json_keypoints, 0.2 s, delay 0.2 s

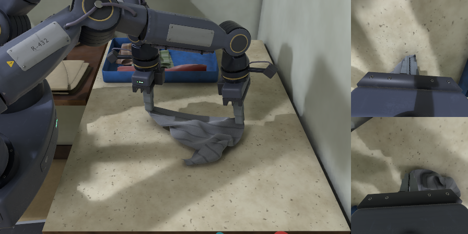R 654 32 49, 17 -7 -98, -45 -89 -2, 3. L 421 120 49, 2 0 -100, 34 94 1, 2. Base. Camera 398 -711 611, 9 80 -59, 99 -11 0
{"right": {"points": [633.6, 40.2, 166.8, 658.7, 42.2, 48.9, 648.7, 22.0, 48.6]}, "left": {"points": [418.3, 119.4, 169.1, 424.3, 130.0, 49.2, 417.0, 109.6, 49.0]}, "base": [0.0, 0.0, 0.000]}

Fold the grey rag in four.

{"right": {"points": [634.1, 40.8, 168.1, 659.4, 43.2, 50.2, 649.0, 22.4, 49.9]}, "left": {"points": [419.8, 119.4, 169.1, 425.0, 130.5, 49.2, 417.4, 109.0, 49.0]}}
